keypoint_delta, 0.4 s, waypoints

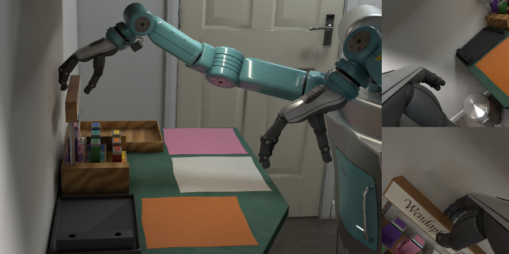R -255 379 1385, -18 98 -2, -97 -18 -15, 41, tips 13 39 124, 21 96 125, 4 93 125. L 203 373 945, 0 100 0, 98 0 19, 96, tips 15 12 123, 21 -106 124, 4 -106 125. Base. Camera 1416, 1 32 95, 100 -4 0

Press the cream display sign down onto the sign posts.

R501480510502501500494499500t500500500i500499501m500500500 B500500500
